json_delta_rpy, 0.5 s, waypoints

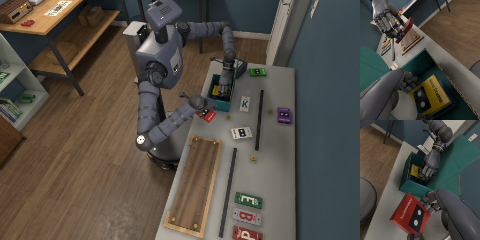R 364 -205 145, 0 0 -100, 27 96 0, 65, tips 15 8 124, 21 87 125, 4 88 125, -13 83 122, -28 84 109. L 396 58 68, 0 0 -100, -7 100 0, 65, tips 15 -6 124, 21 -86 125, 4 -86 125, -12 -86 122, -28 -83 109. Base. Camera 588 -971 1135, -27 54 -80, 93 36 -8

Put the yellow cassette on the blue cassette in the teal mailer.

{"right": {"position": {"x": -0.1, "y": 0.0, "z": 0.1}, "grip": 0.52, "thumb": {"thumb_x": 2.0, "thumb_y": 21.0, "thumb_z": -2.0}, "index": {"index_x": -0.4, "index_y": -11.5, "index_z": -0.5}, "middle": {"middle_x": -1.0, "middle_y": -8.0, "middle_z": -1.0}, "ring": {"ring_x": 1.0, "ring_y": -1.0, "ring_z": 0.0}}, "left": {"position": {"x": 0.3, "y": -0.2, "z": -30.9}, "rotation": {"roll": 0.0, "pitch": -0.1, "yaw": 0.0}, "grip": 0.72, "thumb": {"thumb_x": 0.0, "thumb_y": 2.8, "thumb_z": 0.1}, "index": {"index_x": 0.2, "index_y": -2.2, "index_z": 0.1}, "middle": {"middle_x": -0.1, "middle_y": -2.2, "middle_z": 0.2}, "ring": {"ring_x": -0.1, "ring_y": -2.0, "ring_z": 0.0}, "little": {"little_x": 0.0, "little_y": -3.0, "little_z": 0.0}}}
